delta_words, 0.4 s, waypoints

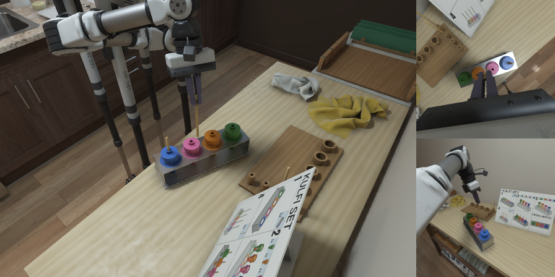R -39 423 558, 9 96 -28, -94 -1 -33, 6. Base. Camera 1553, -1 71 70, 100 2 0

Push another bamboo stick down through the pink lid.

R left 24 down 3 away 12 cw 1 close 6 B500500500
